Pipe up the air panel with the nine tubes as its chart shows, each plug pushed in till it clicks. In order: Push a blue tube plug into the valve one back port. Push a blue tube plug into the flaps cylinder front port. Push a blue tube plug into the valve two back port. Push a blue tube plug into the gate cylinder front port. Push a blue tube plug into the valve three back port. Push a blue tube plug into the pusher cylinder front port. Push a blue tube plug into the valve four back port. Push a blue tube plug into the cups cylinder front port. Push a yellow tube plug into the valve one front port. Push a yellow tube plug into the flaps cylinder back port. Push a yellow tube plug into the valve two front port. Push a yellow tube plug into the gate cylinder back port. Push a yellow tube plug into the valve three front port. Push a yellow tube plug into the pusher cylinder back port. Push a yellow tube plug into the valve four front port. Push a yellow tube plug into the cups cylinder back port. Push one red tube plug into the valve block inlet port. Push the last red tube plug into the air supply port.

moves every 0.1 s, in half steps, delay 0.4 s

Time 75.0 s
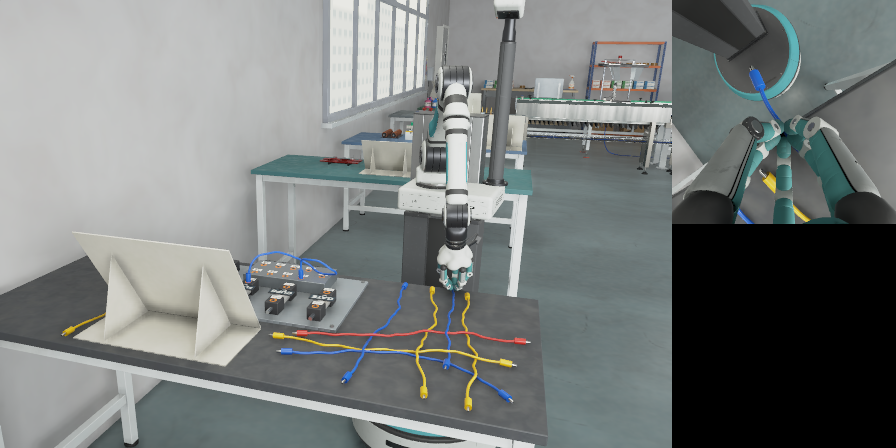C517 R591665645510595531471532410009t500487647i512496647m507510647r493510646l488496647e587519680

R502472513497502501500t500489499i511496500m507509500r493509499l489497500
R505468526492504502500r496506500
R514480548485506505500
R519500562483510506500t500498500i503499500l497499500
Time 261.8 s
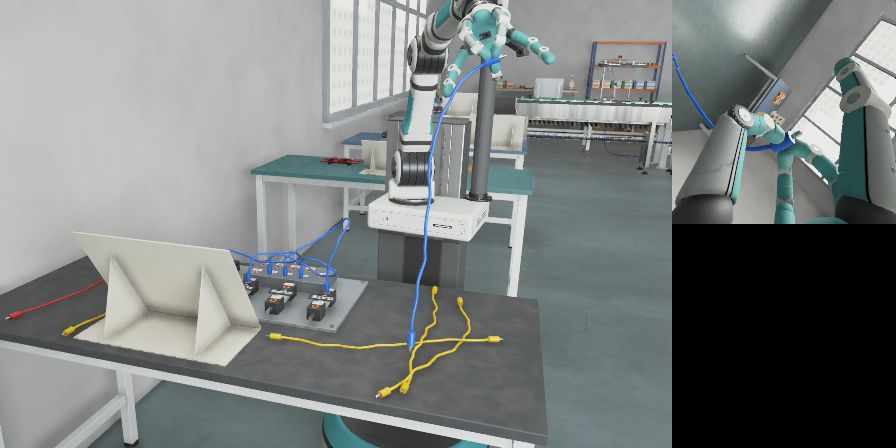C517 R568502506496552415458421454011t500487631i589471645m507511632r493512632l410471645e563499657

B467474500
B460469500
B455464501
B452462501
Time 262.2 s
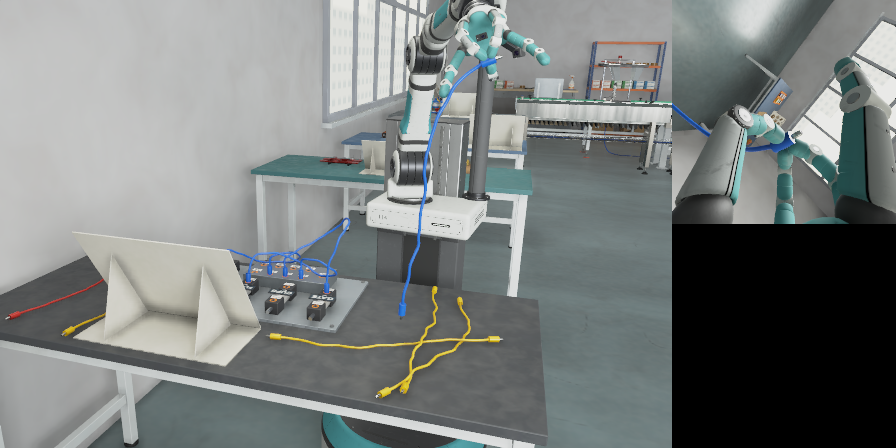C517 R566502514495552415459421454011t500487631i589471645m507511632r493512632l410471645e561499666

B450460500
B448460500
B449461500
B452463500
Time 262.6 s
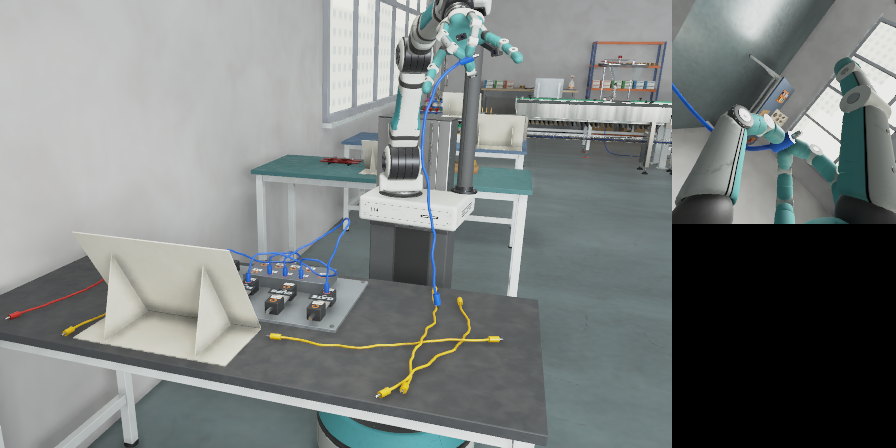C517 R561502538496552415459421454011t500487631i589471645m507511632r493512632l410471645e556499690

B457466501
B462470501
B469475500
B476481500
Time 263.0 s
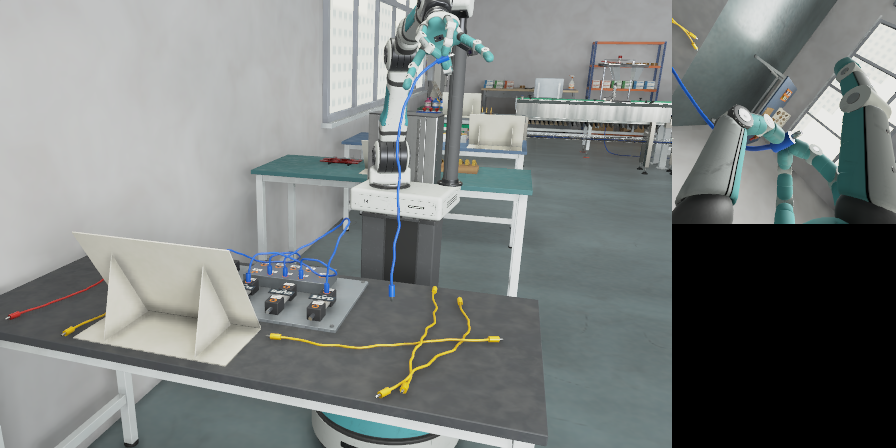C517 R555502563496552415459421454011t500487631i589471645m507511632r493512632l410471645e551499710

B485488500
B493495500
hold
hold
